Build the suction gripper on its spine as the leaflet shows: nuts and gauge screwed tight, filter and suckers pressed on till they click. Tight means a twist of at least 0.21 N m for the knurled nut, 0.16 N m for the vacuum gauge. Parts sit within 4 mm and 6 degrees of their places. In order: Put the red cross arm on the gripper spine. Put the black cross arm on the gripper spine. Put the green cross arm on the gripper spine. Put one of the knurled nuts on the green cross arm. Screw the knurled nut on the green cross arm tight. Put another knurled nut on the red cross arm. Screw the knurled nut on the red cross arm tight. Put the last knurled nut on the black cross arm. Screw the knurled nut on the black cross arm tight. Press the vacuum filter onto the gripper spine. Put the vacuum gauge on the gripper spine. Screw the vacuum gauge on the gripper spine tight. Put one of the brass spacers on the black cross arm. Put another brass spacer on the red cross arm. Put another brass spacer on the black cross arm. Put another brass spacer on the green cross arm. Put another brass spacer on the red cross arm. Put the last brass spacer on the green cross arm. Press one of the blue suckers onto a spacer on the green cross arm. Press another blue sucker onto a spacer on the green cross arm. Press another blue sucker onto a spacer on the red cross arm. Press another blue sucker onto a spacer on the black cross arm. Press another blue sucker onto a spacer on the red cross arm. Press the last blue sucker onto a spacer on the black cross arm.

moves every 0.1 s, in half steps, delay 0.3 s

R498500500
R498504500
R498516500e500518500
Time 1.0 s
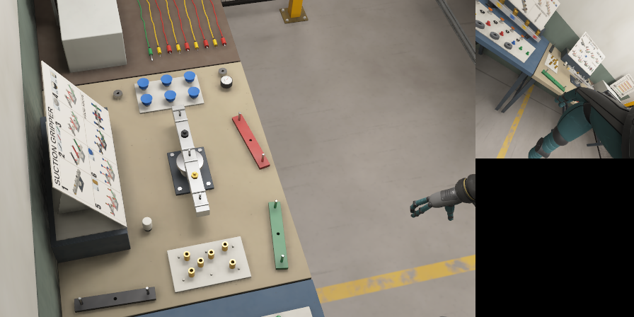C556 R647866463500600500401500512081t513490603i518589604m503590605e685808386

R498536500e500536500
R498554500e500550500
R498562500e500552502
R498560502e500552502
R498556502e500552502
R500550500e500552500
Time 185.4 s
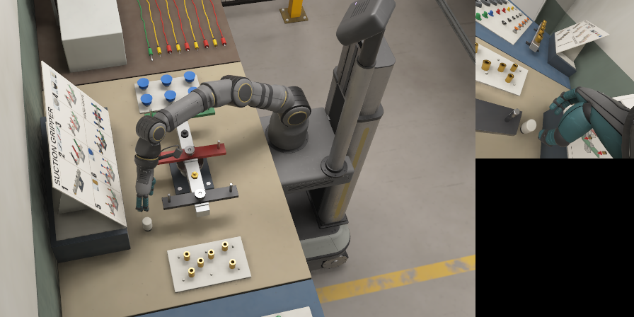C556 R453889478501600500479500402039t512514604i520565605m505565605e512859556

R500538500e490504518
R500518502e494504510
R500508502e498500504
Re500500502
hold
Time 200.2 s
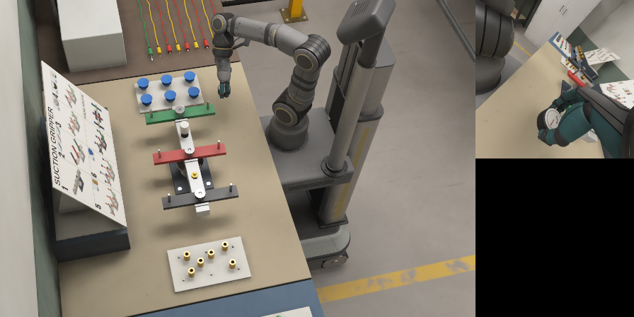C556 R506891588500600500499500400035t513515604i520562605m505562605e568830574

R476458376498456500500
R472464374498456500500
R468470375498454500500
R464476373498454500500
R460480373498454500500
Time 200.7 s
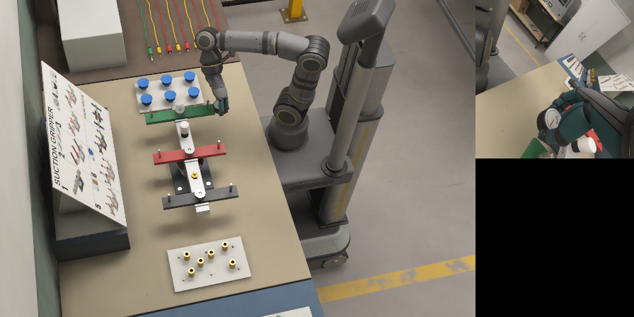C556 R503880562500600501532500405035t513515604i520561605m505562605e569830574

R456486373498456500500
R454490373498456500500t500517497i500492499m500492498
R454494373496460500500
R454498377496466500500
R458504391496478500500
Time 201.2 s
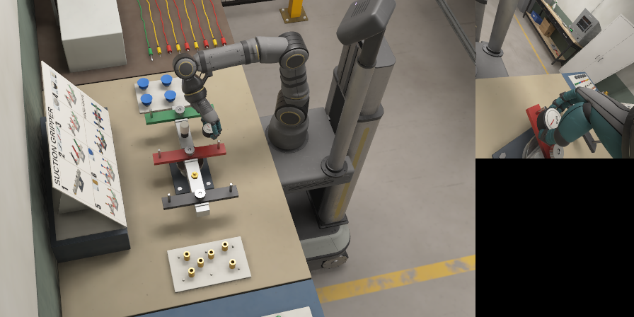C556 R495876535501600501562501422035t513515604i520561605m505562605e552830576

R464512409
R477524440
R487532468
R494530490
R498520498
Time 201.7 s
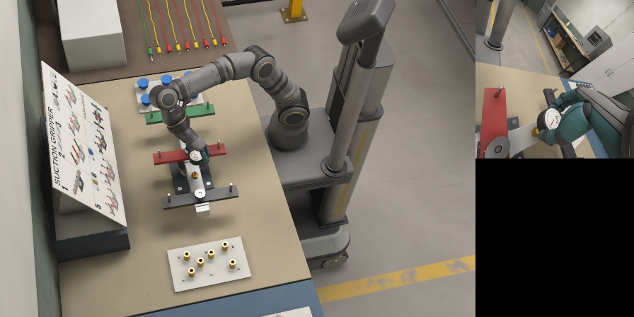C556 R486876511501600500576500435035t512515604i521561605m505563605e529839571

R498512502
R498508502
hold
hold
hold
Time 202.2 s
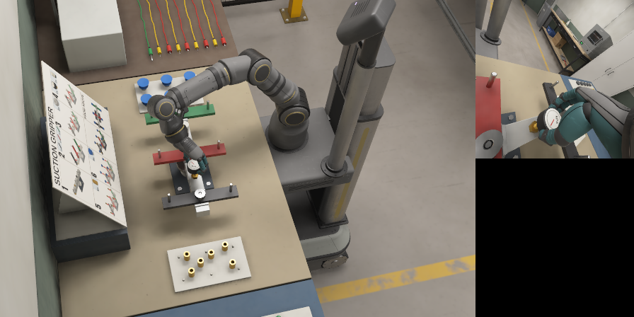C556 R486881508501600500576499435035t512515604i521561605m505563605e526841569

Rt502517497m500491498
hold
hold
hold
R500498502
hold
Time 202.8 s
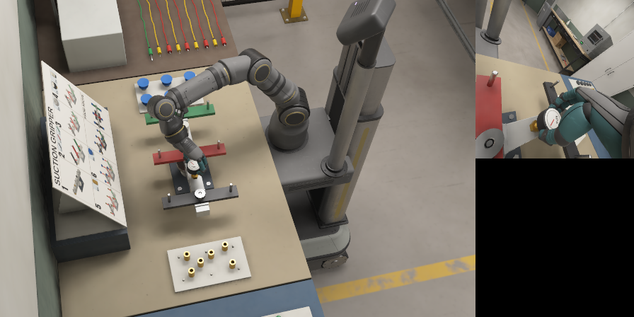C556 R485882508501600500576499435035t512515604i521561605m505563606e526841569

R502498502
hold
R500498502
hold
Rt503517496i498492498
R500500502
R502504502
R502508502
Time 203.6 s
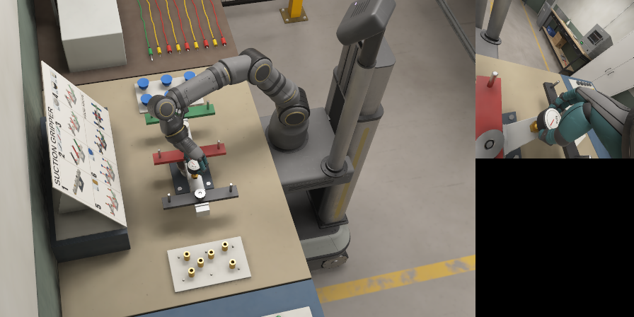C556 R486882508501600500576499435035t513515604i521561605m505563606e526841569

R500510502
R500510502
R500510502
R500510502t500517497
R500510500
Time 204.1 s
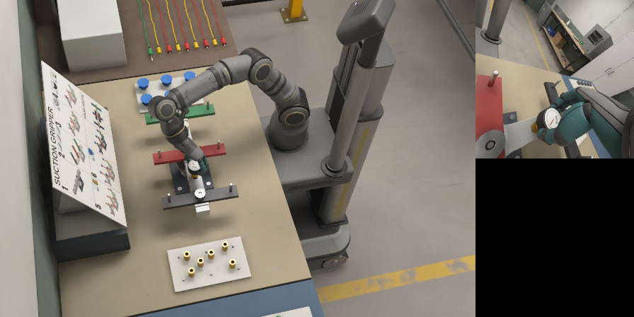C556 R486883509501600500576499435035t514515604i520562605m505562606e526840569

hold
hold
R500500502
hold
hold
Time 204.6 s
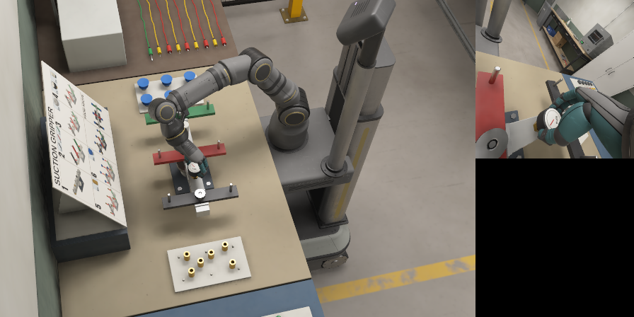C556 R486885508501600500576499435035t514514604i520561605m505562606e526840570

R500500502502540500500t500516497m500492498
R500500502502578500500t500515497i500493499m500493498
R500500500500610500500
R500500500500618500500t502514498i499494499
R498500500500622500500
R498500502500622500500
R498500502500620500500t503514498
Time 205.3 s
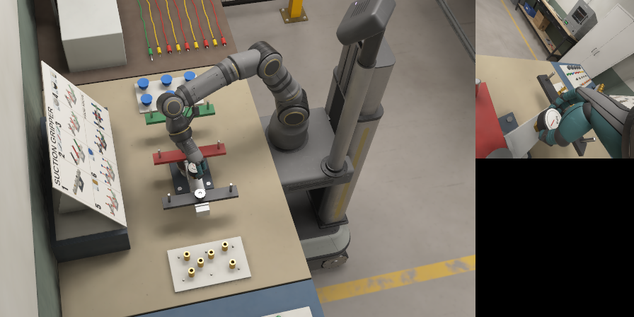C556 R486885508500600500541500409035t512514604i521561605m505563606e540833573

R498500502500620500500
R498500502500620500500e588500490
R500500502500620502500
R500500502500620502500
R498500500500620502500
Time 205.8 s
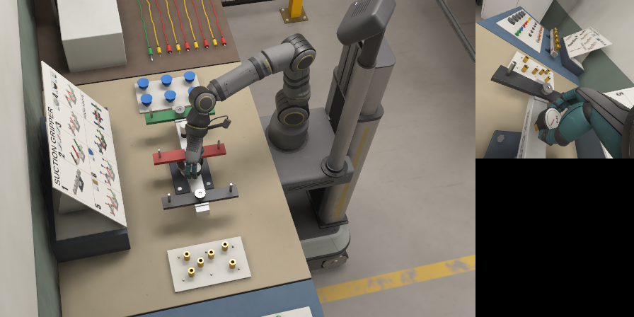C556 R486885508501600500462501407035t513515605i520562605m505563606e559830574

R498500500500622502500t501511498e527512442
R498500502500616502500
R498500502500586502500
R498500502500548502500t501509498i499494499m499494498
R500500504502510500500t500503500i500498500m500498500
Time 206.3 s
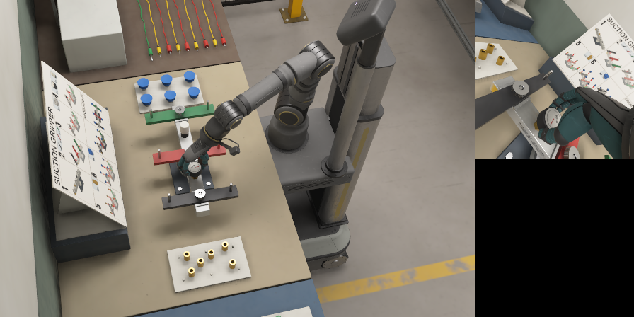C556 R486885508501600499404501471035t513516605i520563605m505564606e571832568

R500498504502482500500t499500500i500501500m500501500
R500496504500442498500t500499500i500502500m500502500
R500498502500406498500t500499500i500502500m500502500
R500500502500380500500t500498500i500502500m500503500
R498502502500372500500t500494500i500505500m500505500
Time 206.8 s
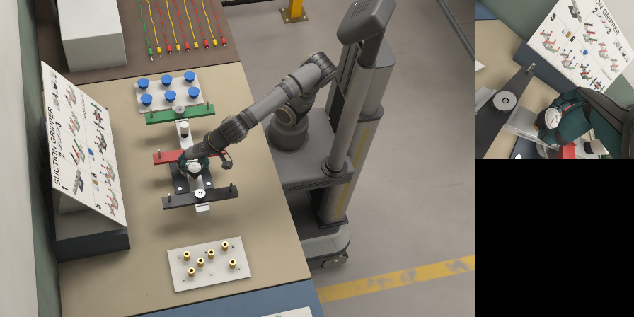C556 R486885508500600500400500505037t514514605i521564605m505564606e571833561

R496500502498368502500t499495500i499505500m500505500
R494498502498366500500t499497500i499503500m500502500
R496498500498362502500
R496498500498362500500i500499500
R498498500498360500500
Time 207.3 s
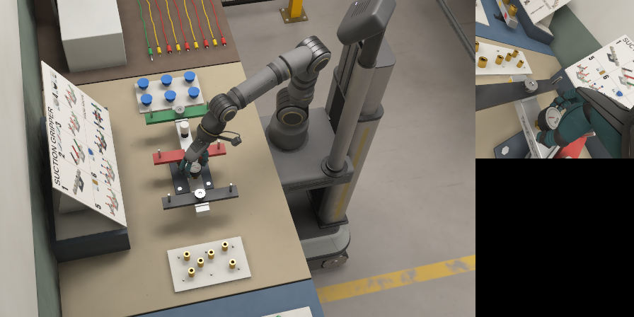C556 R486885509501600501435501424049t513509605i520570605m505571606e563830574

R498498502498360498500
R498498502498360498500e364546484
R498498502498362498500t500501500i500499500m500498500
R496498504500362498500t500504500i500495500m500495500
R498500504500366500500m500494500
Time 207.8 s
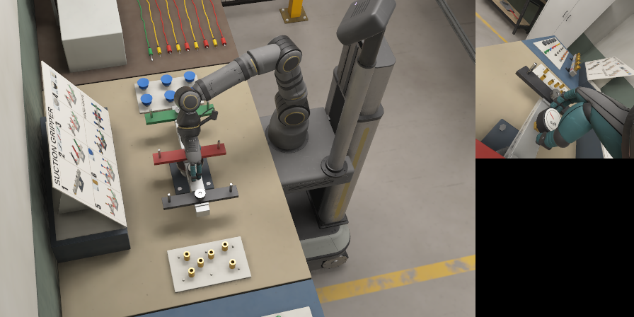C556 R486885508499600500532501405049t513509605i520570605m505570606e538834572

R498500504500400500500t500505500i500495500m500494500
R498500504500444498500t500504500i500495500m500494500
Rt500499500i500495500m500494500
Rt500500499i500499500m500499500
Rt500505499i500498499m500498498
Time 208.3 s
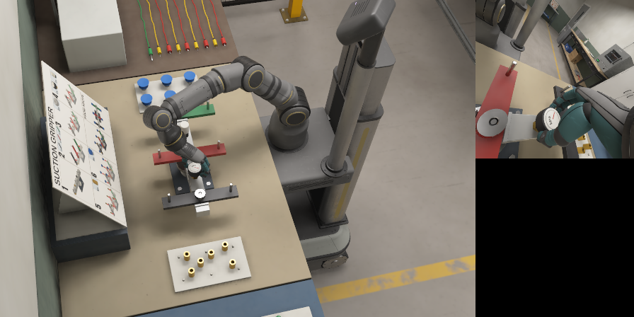C556 R486885508500600499593500464040t513512605i520565606m505564606e520846565

Rt500511499i499496499m500496498
R498498504500512502500t500513498i499494499m500494498
R498496504500526502500m500493498
R498496504500560500500t501512498i500493499m500492498
R498498502500594500500
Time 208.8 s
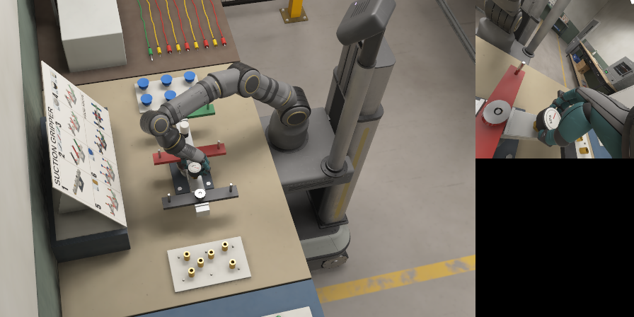C556 R486885508500600500596499472036t513514604i520562605m505562605e518848563

R498498502500622500500i499493499
R498498502500634500500
R498498504500636500500
R498498504500636500500
R498498504500636500500
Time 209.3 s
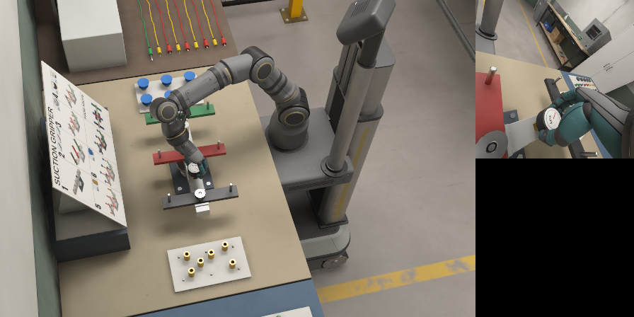C556 R486885508500600500566500424035t512514604i520562605m505562605e528840570

R498498504500636500500
R498498506500636502500
R500498506500636502500
R500498504498634502500
R500498504498632502500
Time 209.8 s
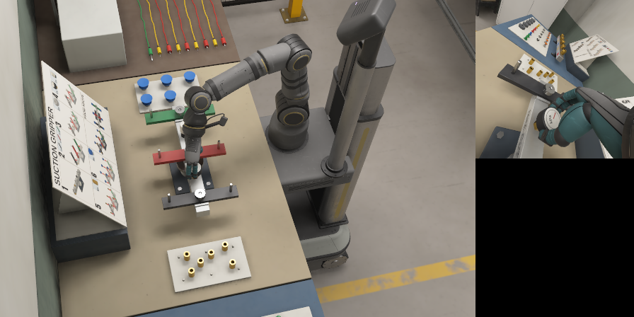C556 R485885508501600501471501404035t512515604i520562605m505562605e554830574

R500498502500630502500e531508457
R500500502502630502500
R500498502500606502500e471504470
R498496504500568502500t502510499
R498496504498526502500t501505499i499496499m500496499
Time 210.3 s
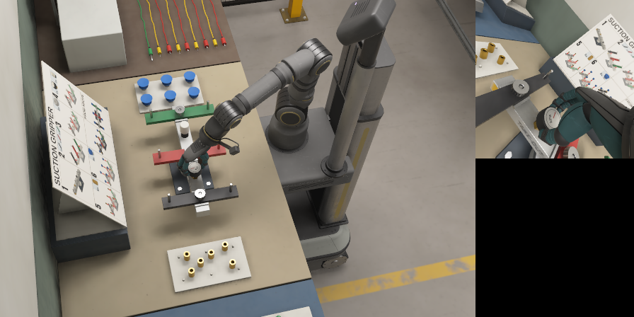C556 R486886508501600500405501470035t513515604i520563606m505563605e568831571

R500498502500496502500t499500500i500501500m500501500
R502500502500460500500t499500500i500502500m500502500
R500500502500420500500t499499500i500502500m500502500
R500498502500390500500t499498500i500502500m500502500
R498496500498376500500t500497500i500502500m500503500
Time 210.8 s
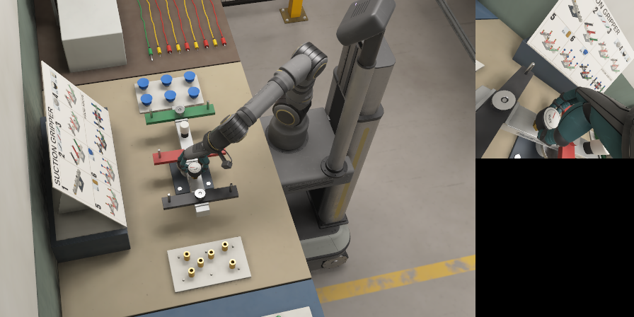C556 R485885509500600500400500505037t514514604i520564605m505563606e565831567

R496496502498374500500t500496500i500505500m500505500
R496498502498370500500i500504500m500505500
R494500502498366502500i500502500m500503500
R496500500498362502500m500500499
R496500500498360500500
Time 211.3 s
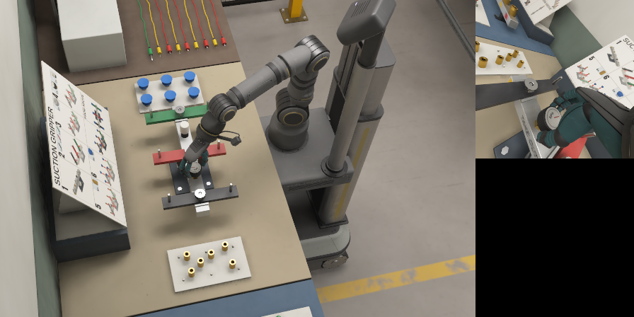C556 R486885509501600500428501431046t513510605i520569606m505569606e567830573

R498498502498360500500
R498500504500360498500i500499500
R498500504500360498500
R498500504500360498500t500505500i500496500m500496501
R498500504500362498500i500495500
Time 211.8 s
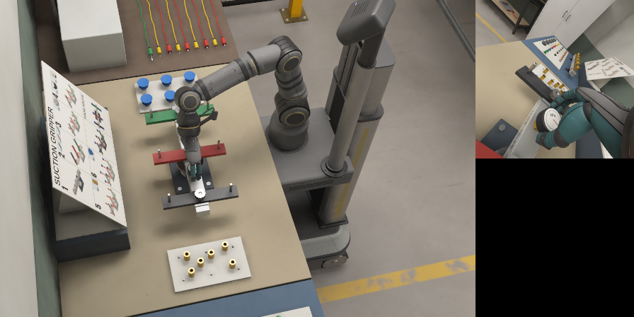C556 R486885508499600500522500402048t513509604i520570606m505570605e547832573

R498500504502380498500i500495500m500495500
R498500504502422498500t499500500i500495500m500495500
Ri500494500m500495500
Ri500494500m500495500
Rt500501500i499498500m500499500
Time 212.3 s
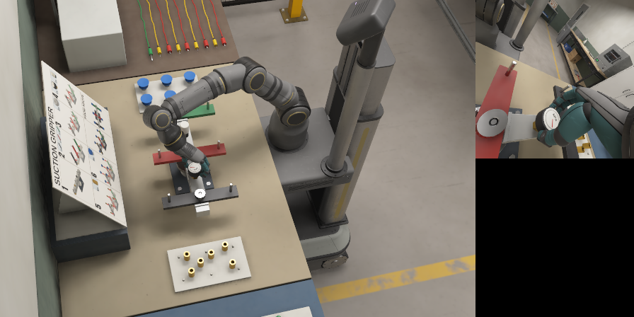C556 R486885508500600499593500464040t513513605i520565606m505565605e522845564

Rt500507499i499497499m500498499
R496500506500504500500t501512498i499495498m500496498
R496500506500516500500t501513498i499493498m500494498
R498498506500540502500
R498498504500578502500t501510499
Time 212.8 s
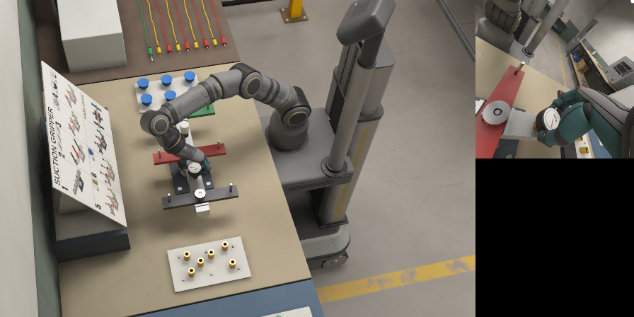C556 R486885508500600500596500472037t513513604i520562606m505562605e520848561

R498498504500610500500
R498498504500630500500
R498498504500636500500
R498498504500636500500
R498498506500636500500
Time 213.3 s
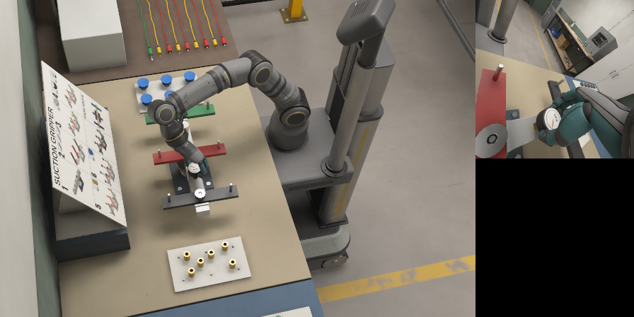C556 R486885508500600500573500431036t512514604i520562605m505562605e527841567

R498498506498636500500
R498498506498636500500
R498500506500634500500
R498498506500632500500
R498498504500630502500e562504481
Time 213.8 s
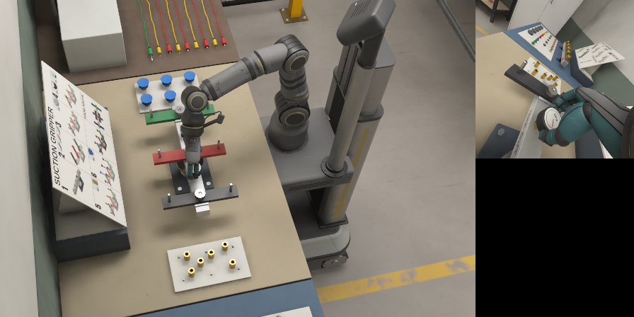C556 R486886508500600501481501402035t512515604i520563605m505563605e552831574

R500498504500630502500
R500502504500632502500
R500502504500624502500
R498498504500592504500
Rt501506499i499494499m500495499
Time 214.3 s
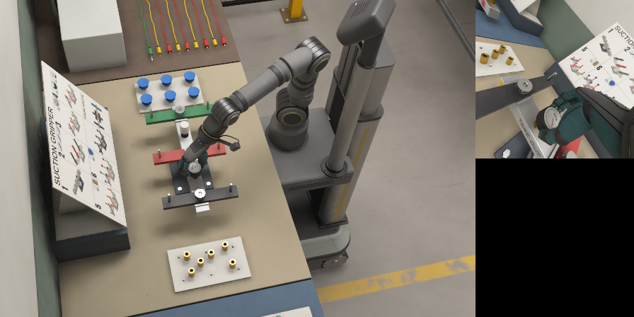C556 R486886508501600500408501460035t513515604i520563605m505563605e567831573

R498498504500512502500t500502500i500498500m500499500
R498500504500480500500t499500500i500501500m500501500
R500500502500438498500t499499500i500502500m500502500
R500500502500400500500t499499500i500502500m500503500
R498496502498378502500t500498500i500502500m500503500
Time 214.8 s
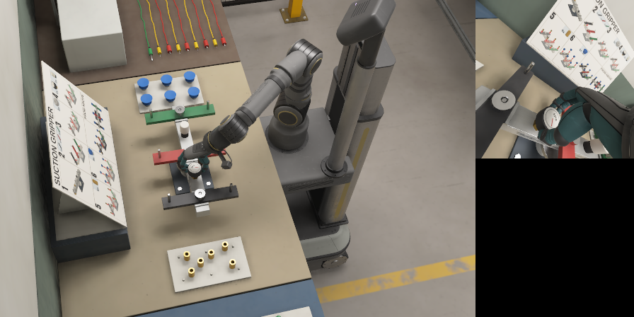C556 R485886509500600500400500506037t514514605i520563605m505563605e562831570

R496494502498372502500t500495500i500504500m500505500
R496496502498370502500t500496500i499504500m500504500
R496498500498366500500
R496500500498362500500i500501500m501500500
R496500500498360500500i500499500
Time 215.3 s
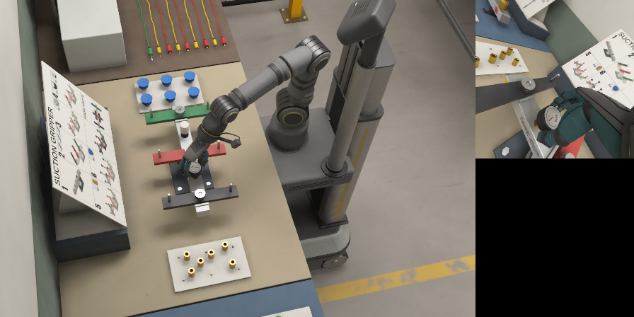C556 R486885509501600501423501436045t513511605i520569605m505569605e567831573

R498500500498360500500
R498500502498360498500
R500500502500360498500
R498500502500360498500t500502500i500498500m500498500
R500500502500362498500t500505500i500495500m500495500
